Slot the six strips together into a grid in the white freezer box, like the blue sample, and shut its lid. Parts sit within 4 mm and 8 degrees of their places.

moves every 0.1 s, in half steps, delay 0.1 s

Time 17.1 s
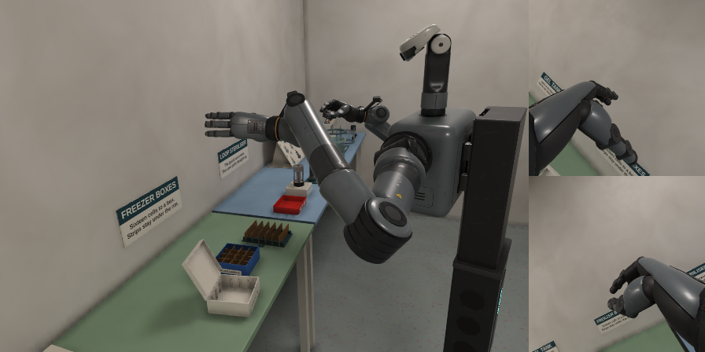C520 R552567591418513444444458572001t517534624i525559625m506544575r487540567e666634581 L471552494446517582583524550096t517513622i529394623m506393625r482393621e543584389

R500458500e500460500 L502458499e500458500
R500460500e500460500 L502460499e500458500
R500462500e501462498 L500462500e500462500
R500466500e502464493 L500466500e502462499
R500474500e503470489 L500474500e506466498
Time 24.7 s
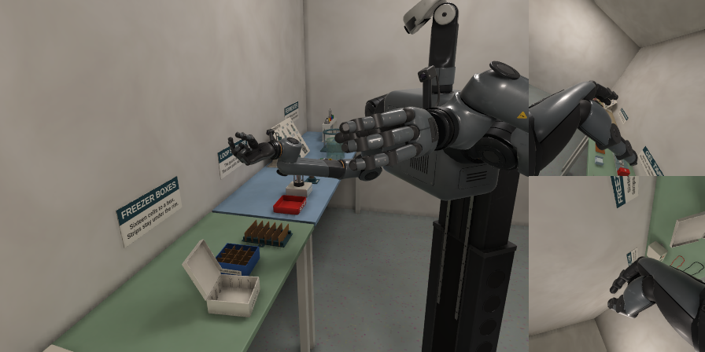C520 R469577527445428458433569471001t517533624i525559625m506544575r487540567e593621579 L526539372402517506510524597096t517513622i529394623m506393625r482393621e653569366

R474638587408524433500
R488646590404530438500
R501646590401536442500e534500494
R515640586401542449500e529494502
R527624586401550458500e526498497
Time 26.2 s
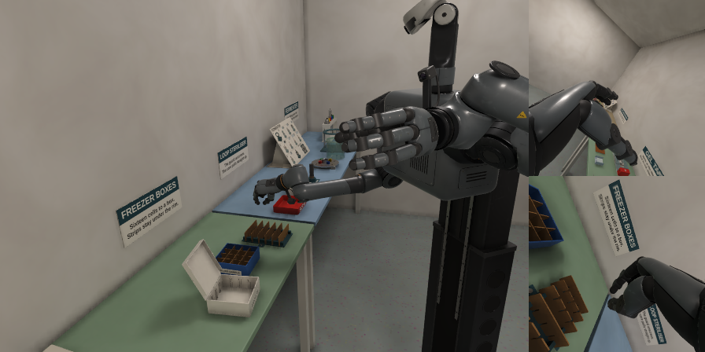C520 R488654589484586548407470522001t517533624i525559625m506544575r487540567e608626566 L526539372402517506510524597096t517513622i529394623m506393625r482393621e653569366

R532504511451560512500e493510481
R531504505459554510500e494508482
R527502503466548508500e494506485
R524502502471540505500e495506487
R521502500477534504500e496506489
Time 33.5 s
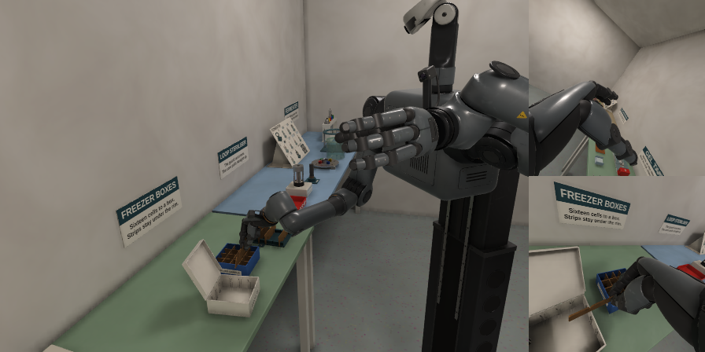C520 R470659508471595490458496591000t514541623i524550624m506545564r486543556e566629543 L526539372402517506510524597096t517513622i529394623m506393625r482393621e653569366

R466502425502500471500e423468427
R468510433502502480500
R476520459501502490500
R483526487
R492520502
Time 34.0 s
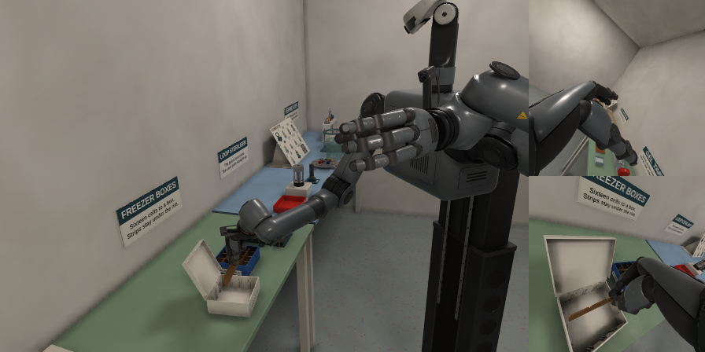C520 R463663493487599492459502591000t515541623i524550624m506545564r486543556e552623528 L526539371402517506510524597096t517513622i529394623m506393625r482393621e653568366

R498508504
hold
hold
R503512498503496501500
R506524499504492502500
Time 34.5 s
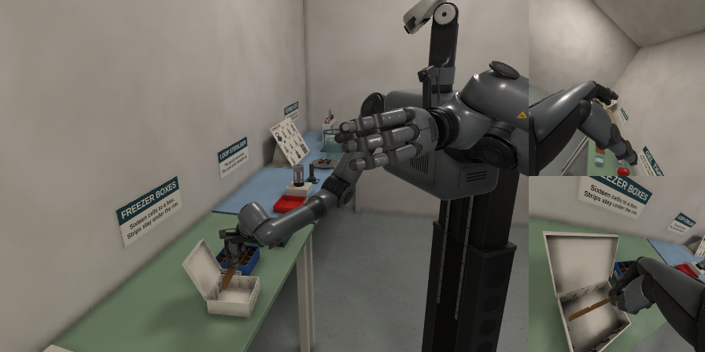C520 R463665494487599492459502591000t515541623i524550624m506545564r486543556e552622528 L526539372402517506510524597096t517513622i529394623m506393625r482393621e653568366

R504530500503492501500
R501528502e497502511
R501516502e495500512
hold
hold
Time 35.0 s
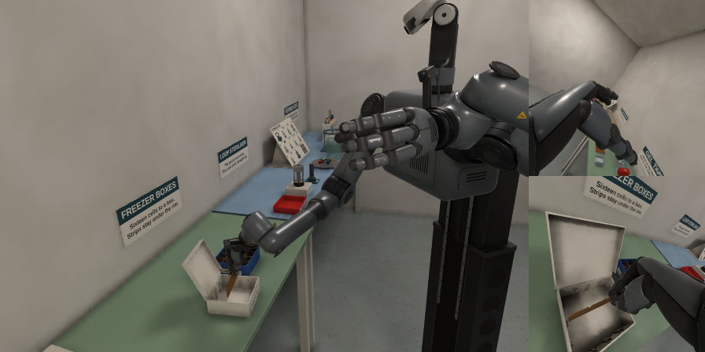C520 R463671494487599493455500589000t515541623i524550624m506545564r486543556e552623530 L525539372402517506510524597096t517513622i529394623m506393625r482393621e653569366

hold
R502504499501500502500
R502510499
R500512500
R499512498e492496507
R500508496e489494509
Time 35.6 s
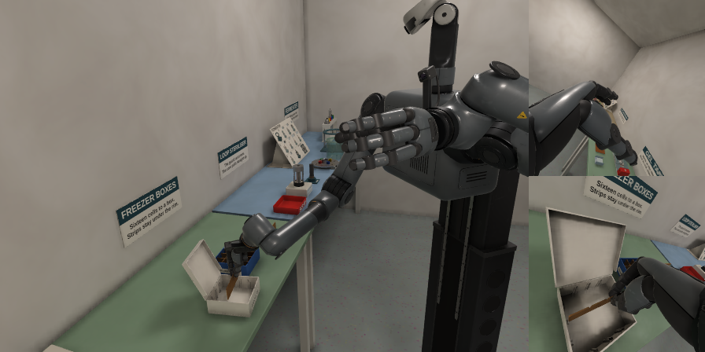C520 R464673494486599494455499589000t515541623i524550624m506545564r486543556e553623530 L526539372402517506510524597096t517513622i529394623m506393625r482393621e653569366

R499506498e491496508
R499506498497500502500e494498510
R500508500494500501500e496498514
R502508503e497498515
R500510504496500500500e497500515
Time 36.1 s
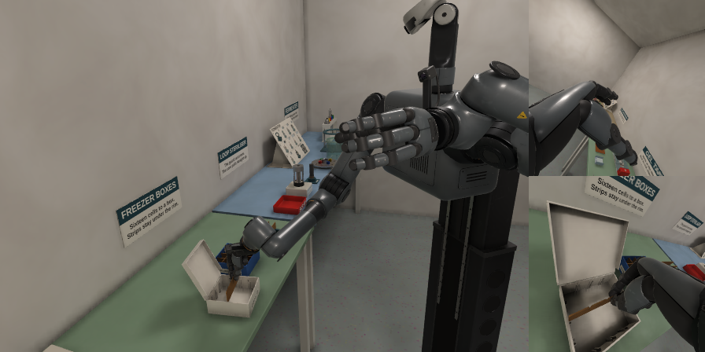C520 R463675493485599492455501589000t515541623i524550624m506545564r486543556e550622533 L526539372402517506510524597096t517513622i529394623m506393625r482393621e653569366

R500512504494500501500
R502512503
R501506502
hold
hold
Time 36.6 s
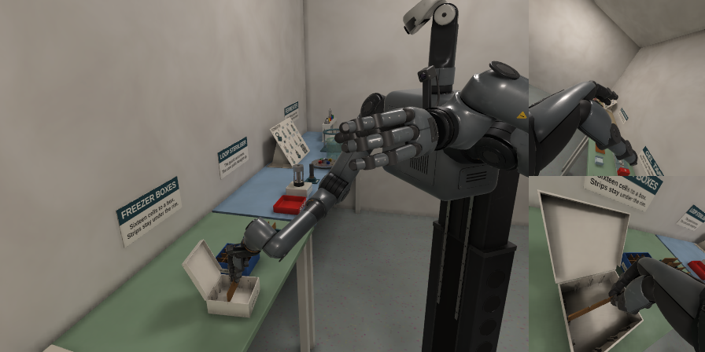C520 R464678494484598489455503589000t515541623i524550624m506545564r486543556e551623535 L526539372402517506510524597096t517513622i529394623m506393625r482393621e653569366

R500500500
R500504500
R500508500
R500512500
R499518498
R500522500
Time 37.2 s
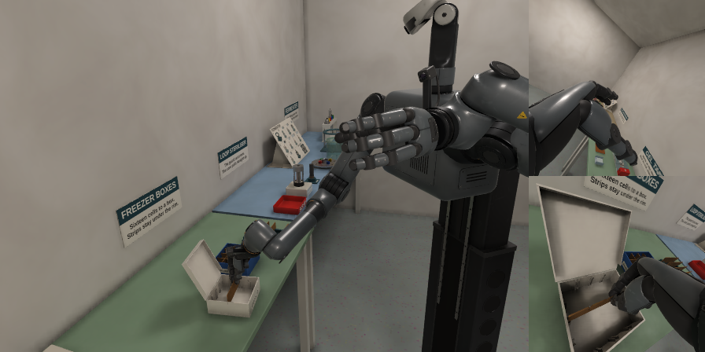C520 R464679494485598489455503589000t515541623i524550624m506545564r486543556e551623535 L526539372402517506510524597096t517513622i529394623m506393625r482393621e653569366

R500522500e495496503
R500520500e491494508
R498516501e491494505
R500512500e495496503
hold
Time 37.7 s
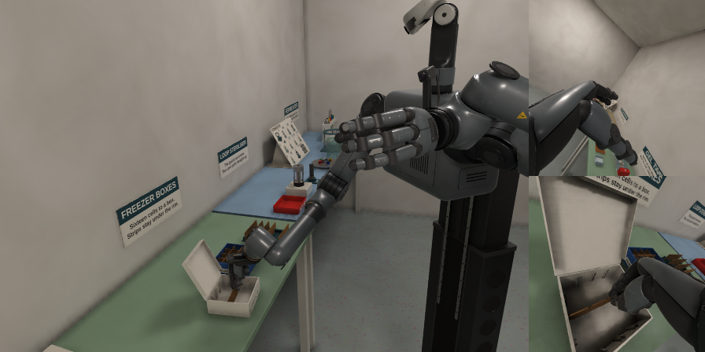C520 R463685494484598489455503589000t515541623i524550624m506545564r486543556e549622535 L526539372402517506510524597096t517513622i529394623m506393625r482393621e653569366

hold
R501502502499500498500
hold
hold
Rt505507498i499494498
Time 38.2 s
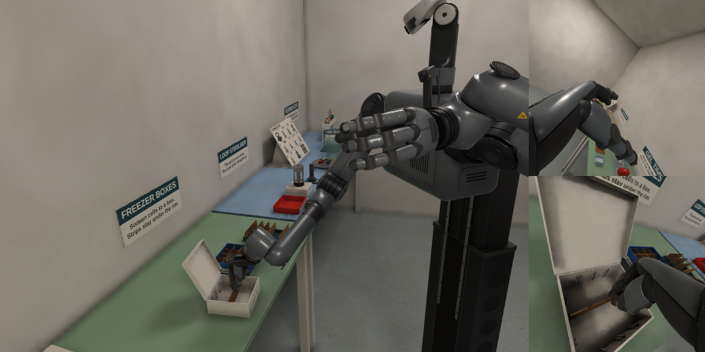C520 R463685494485598488455504589000t515541623i524550624m506545564r486543556e549621535 L526539372402517506510524597096t517513622i529394623m506393625r482393621e653569366

Rt500501500i500499500
R500502500t500499500i500501500
Rt501498500i500502500
Rt501498500i500503500
Rt501497500i500503500
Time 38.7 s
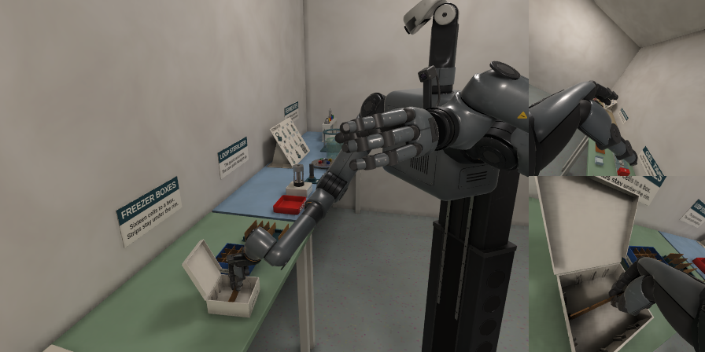C520 R464686494485598488455504589000t513539623i524552624m506545564r486543556e549621535 L526539372402517506510524597096t517513622i529394623m506393625r482393621e653569366

Rt502494500i501507500m500499504r500498504
Rt503493501i501508500m500499507r500497506
Rt502496501i500505501m500498507r500498507
Rt501499501m500500506r500499506
Rm500500504r500500504
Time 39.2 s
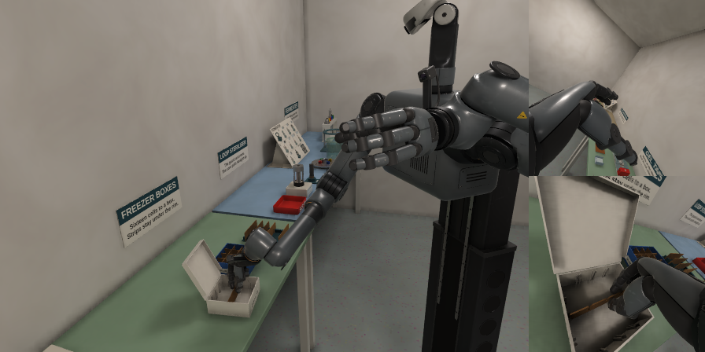C520 R464686494485598488455504589002t516533624i525560625m506543571r487540563e549622535 L526539372402517506510524597096t517513622i529394623m506393625r482393621e653569366

R500498500m500501503
R500490500r500500501
R501478502r500500501
R504464502m500500501
R508452502
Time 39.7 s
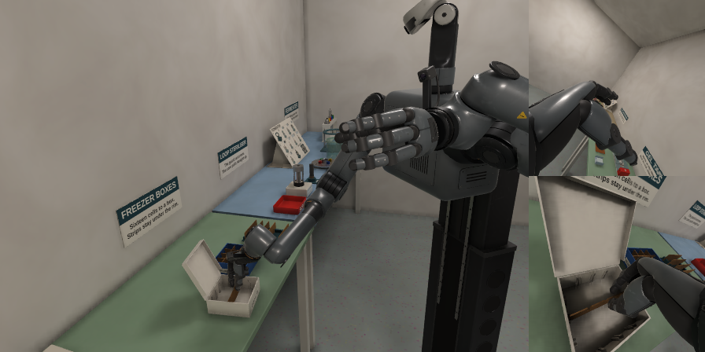C520 R464682494485598488455504589002t516533624i525559625m506544574r487540566e549622536 L526539372402517506510524597096t517513622i529394623m506393625r482393621e653569366

R517454520499500505500
R522468554499500514500
R526484580500500523500
R525494587498500529500e558508596
R523502588499500533500e560500592
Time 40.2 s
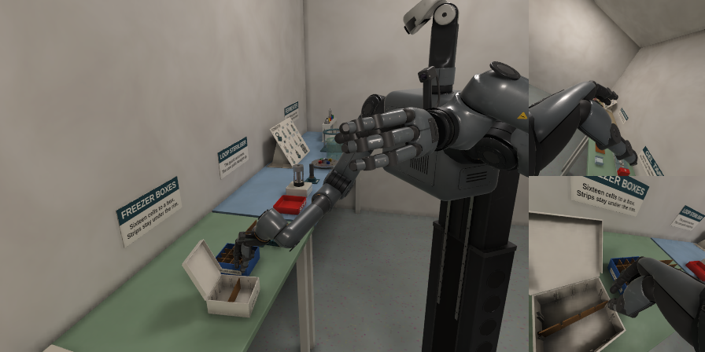C520 R469673506472595487454498589002t516533624i525559625m506544575r487540567e557625549 L526539372402517506510524597096t517513622i529394623m506393625r482393621e653569366

R524504585502502536500e562494582
R522504582505502536500e556490572
R521506580507502535500e551486563
R523506584509504532500e546482554
R524504585513504530500e537480548
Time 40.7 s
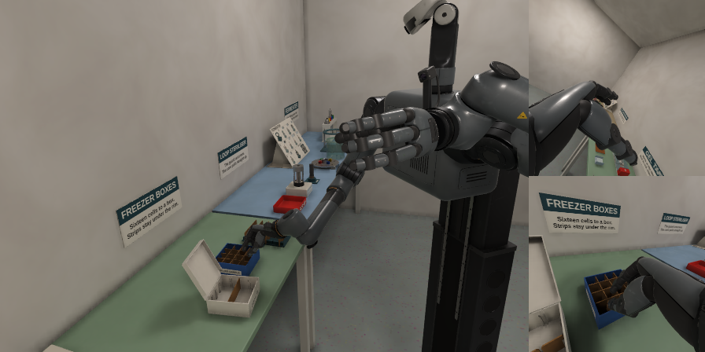C520 R474673529442581491459480589002t516533624i525559625m506544575r487540567e572623571 L526539372402517506510524597096t517513622i529394623m506393625r482393621e653569366

R522502589516504519500e531478545
R519502593517506497500e522474542
R516500588515506482500e515470542
R514498580512504472500
R512496576508504465500
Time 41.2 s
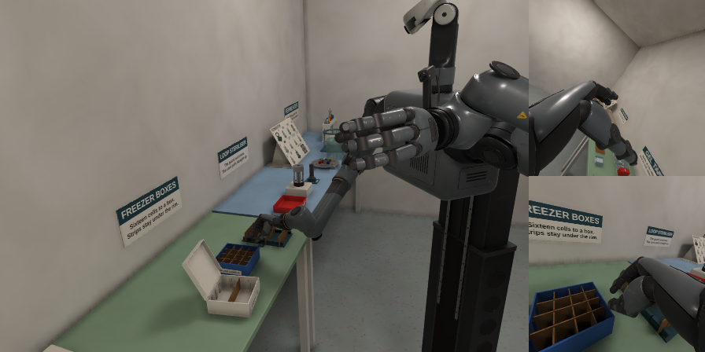C520 R480674554441581505462467587002t516533624i525559625m506544575r487540567e580616584 L526539372402517506510524597096t517513622i529394623m506393625r482393621e653569366

R513498578507504464500
R511498579505502465500e501460537
R511498579500502465500e499456538
R512498581498502464500e501454537
R514498584496500465500e501452534
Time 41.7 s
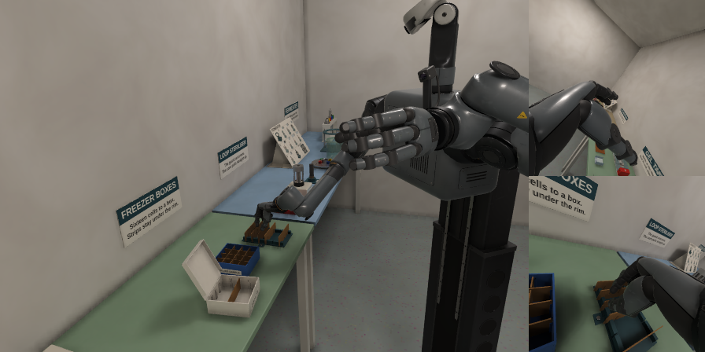C520 R484674576472595508455479587002t516533624i525559625m506544575r487540567e582605594 L526539372402517506510524597096t517513622i529394623m506393625r482393621e653569366

R513502578496500472500e503456529
R512510569497500483500
R510520550499500491500
R504526523
R500524504
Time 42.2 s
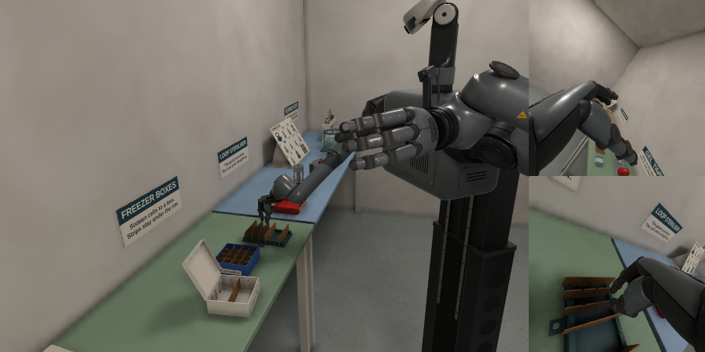C520 R488677594489599506452490587002t516533624i525559625m506544575r487540567e583596601 L526539372402517506510524597096t517513622i529394623m506393625r482393621e653569366

R500512500
hold
hold
hold
R499508498
R497516499498498501500
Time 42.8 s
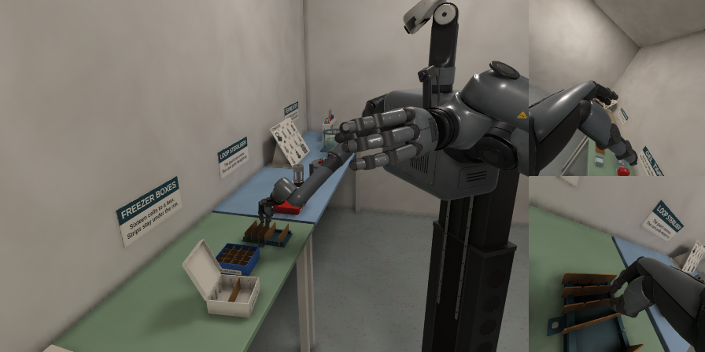C520 R488679594489599506452490587002t516533624i525559625m506544575r487540567e583598600 L526539372402517506510524597096t517513622i529394623m506393625r482393621e653568366

R497518499
R500518500
R502516499
R502514499
hold
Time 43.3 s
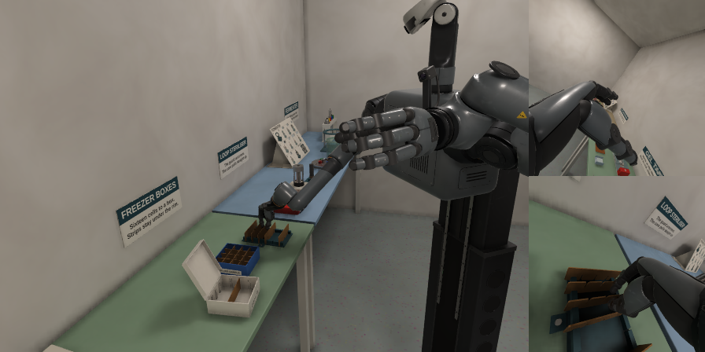C520 R488684594489599505451490587002t516533624i525559625m506544575r487540567e582600598 L526539372402517506510524597096t517513622i529394623m506393625r482393621e653568366

hold
hold
Rt500506500i499493500
hold
Rt500506499i499492499
Rt501502499
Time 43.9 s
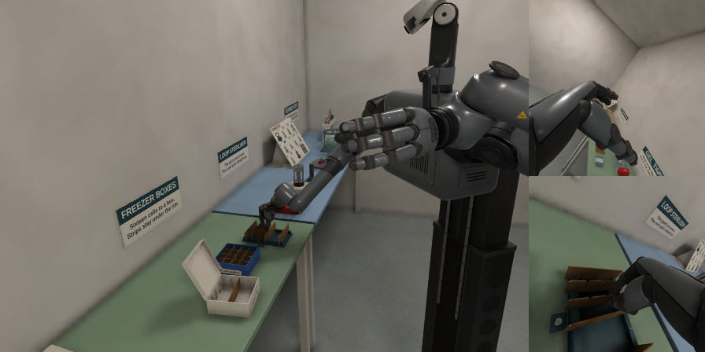C520 R488685594489599505451490587000t516538624i524554626m506544575r487540567e582601598 L526539372402517506510524597096t517513622i529394623m506393625r482393621e653568366

R500494500t501507498i499491497m500500499r500500499
R500480500t502513496i499487495m500500497r500500497
R500466500t502516494i499485493
R500458500m500500497r500500497e500474516
R501454502i499486494m500500497r500500497e499470519
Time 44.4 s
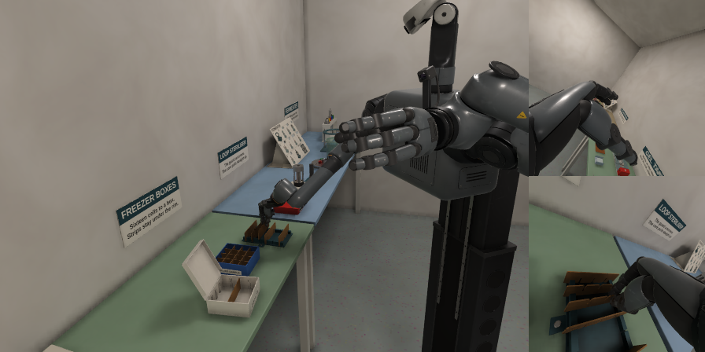C520 R488679594489599505451490587000t515540623i524550625m506544572r487540564e583599599 L526539372402517506510524597096t517513622i529394623m506393625r482393621e653568366

R500452500t504513495m500500497r500500497
R500464500t504513496m500500497r500500497
hold
Rm500500497r500501497
hold
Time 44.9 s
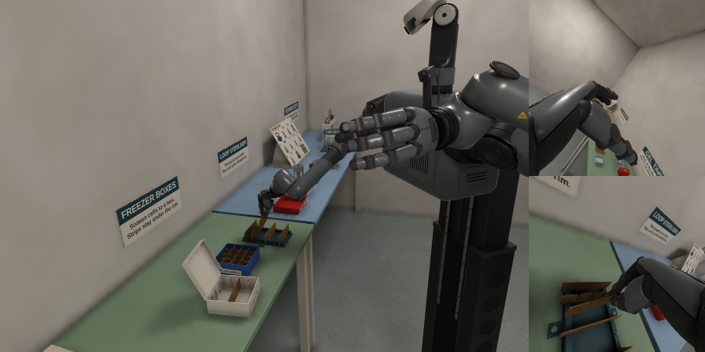C520 R488671594489599505451490587000t515541623i524550625m506544568r487540560e584593602 L526539372402517506510524597096t517513622i529394623m506393625r482393621e653569366

R500500500
R499494494m500500497r500501498
R495484484
R490476467502500503500
R486474448506500510500
R484482433509500520500e486530480
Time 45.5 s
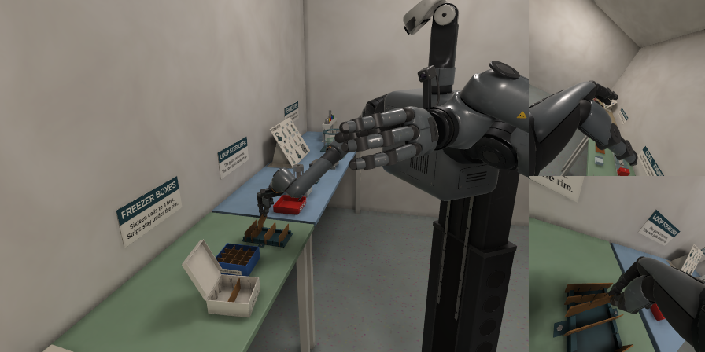C520 R487668590488599506451489587000t515541623i524551625m506544564r487542556e583594602 L526539372402517506510524597096t517513622i529394623m506393625r482393621e653569366

R481492423509500527500e484540472
R481500419509500532500e487548466
R482502421507498535500e487550461
R482502421505498536500e489548460
R483504422502498536500e485546458
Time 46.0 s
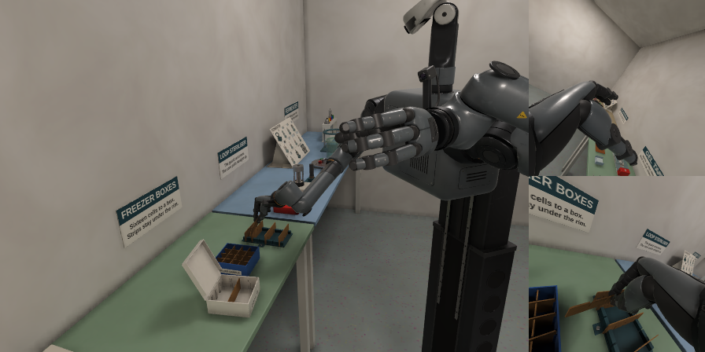C520 R480665570463592514456470585000t515541623i524551625m506544564r487542556e579605594 L526539372402517506510524597096t517513622i529394623m506393625r482393621e653569366

R482504421500498535500e484542456
R481502419497496534500e482538453
R477502414492496526500t505513495i499485493m500501500r500501500e477536449
R474502408490496510500e471532445
R472498408490496494500e463526445
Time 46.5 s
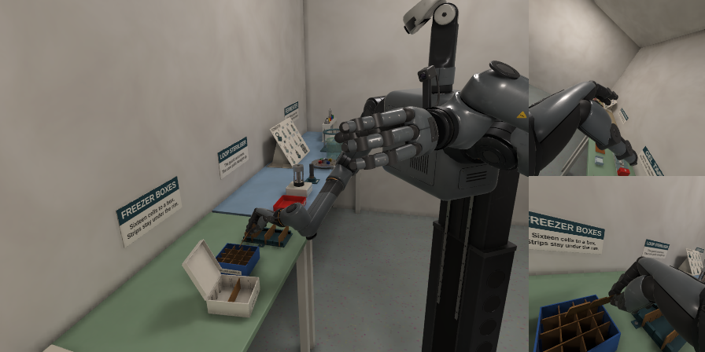C520 R474665547436576511466459584000t515541623i524550625m506544564r486542556e573617581 L526539372402517506510524597096t517513622i529394623m506393625r482393621e653569366

R469496411491496477500
R471496418494496466500
R472496419498498464500
R472498419500498465500
R472498419500498465500e437496423
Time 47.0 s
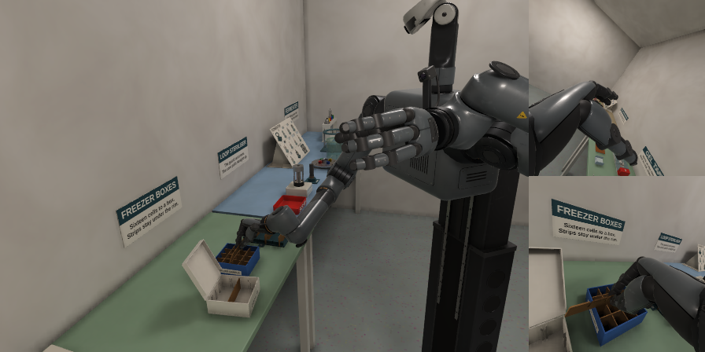C520 R466665523453588505457472586000t515540623i524550625m506545564r486543556e561622563 L526539372402517506510524597096t517513622i529394623m506393625r482393621e653569366

R473496421503498466500
R473496421508498465500
R472502424506498471500
R472510433504498479500
R478518455505500488500
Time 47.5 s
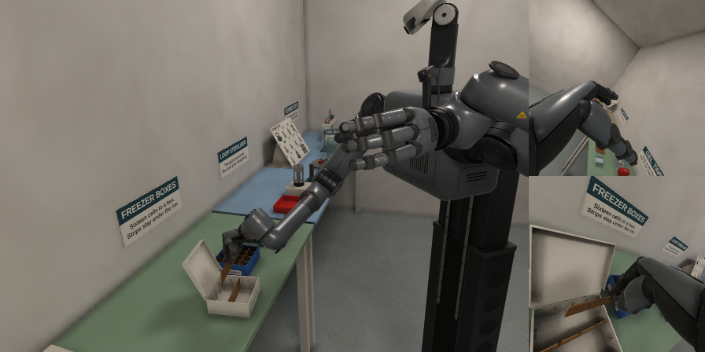C520 R459666501483598508449484584000t515540623i524550625m506545564r486543556e545619539 L526539372402517506510524597096t517513622i529394623m506393625r482393621e653569366

R484524481
R490522499
hold
hold
hold
